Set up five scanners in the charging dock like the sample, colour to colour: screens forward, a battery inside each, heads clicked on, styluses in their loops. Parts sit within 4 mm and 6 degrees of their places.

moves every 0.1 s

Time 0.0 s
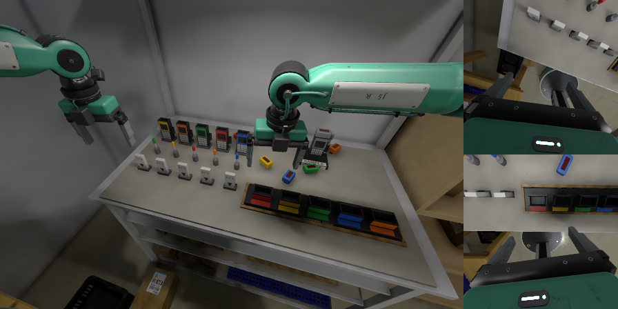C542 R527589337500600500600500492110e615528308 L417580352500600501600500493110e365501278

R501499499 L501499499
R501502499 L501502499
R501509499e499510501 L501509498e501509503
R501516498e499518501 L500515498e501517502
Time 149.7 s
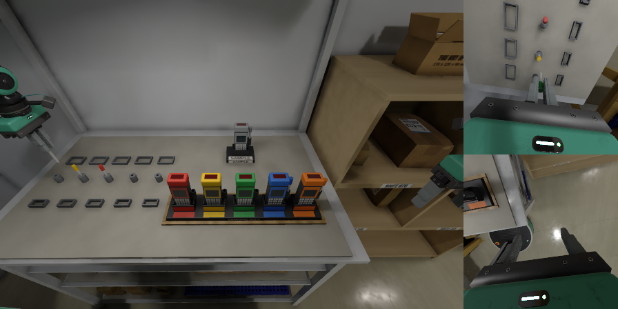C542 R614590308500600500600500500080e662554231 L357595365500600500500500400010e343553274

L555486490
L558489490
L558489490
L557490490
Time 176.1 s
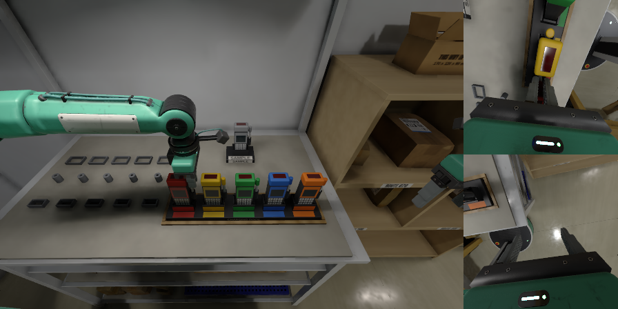C542 R613590308500600500600500500080e661554230 L472605337500600500501500400020e381541320

hold
hold
L499498499
L496494498
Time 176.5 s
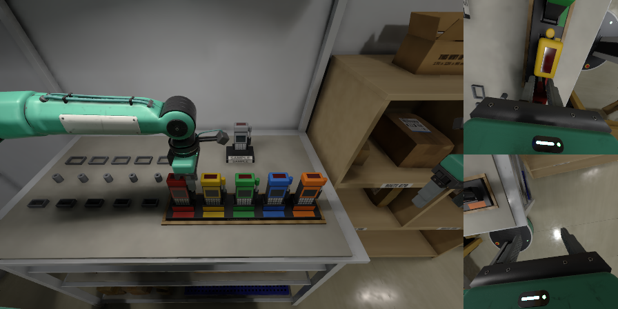C542 R613590308500600500600500500080e661554231 L472605337500600500501500400024e381541320

L492487498500500500540
L485475497500500500540
L479465496500500500540
L474457495500500500521e480483479
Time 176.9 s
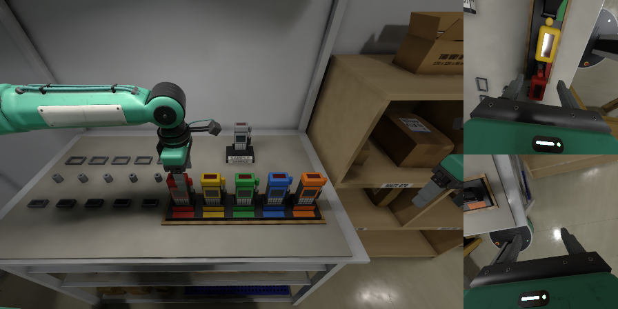C542 R613590308500600500600500500080e661554230 L467595336500600500501500400077e376538316

L474458495e481484479
L477462496e484487481
L481470497500500500500
L486482498
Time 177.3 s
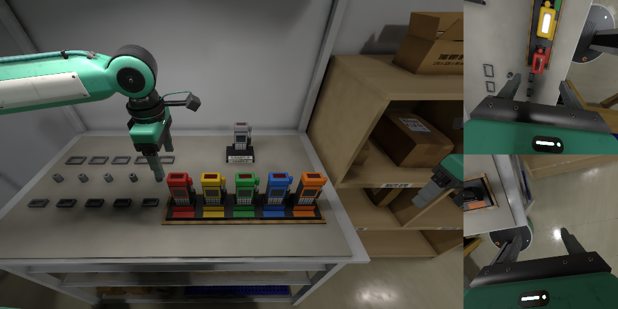C542 R613590308500600500600500500080e661554231 L458580335501600500500500400079e369532308

L489491498
L493497498
hold
hold
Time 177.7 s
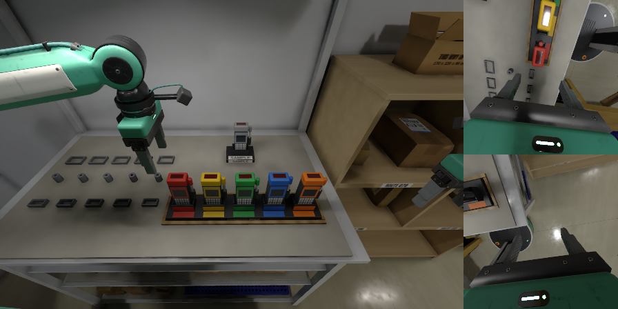C542 R613590308500600500600500500080e661554231 L455578334501600500500500400079e366532306

hold
hold
hold
hold
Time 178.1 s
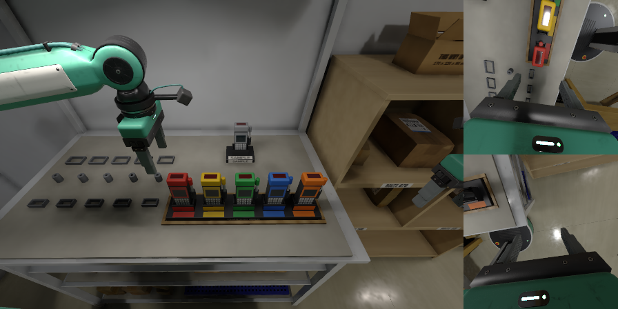C542 R613590308500600500600500500080e661554231 L455578334500600500500500400079e366532306

hold
hold
hold
hold
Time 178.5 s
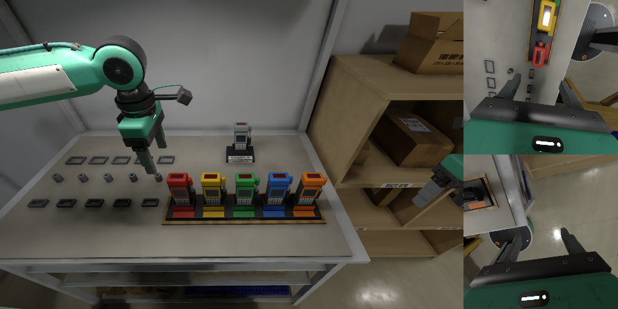C542 R613590308500600500600500500080e661554231 L455578334500600500500500400079e367532306

done
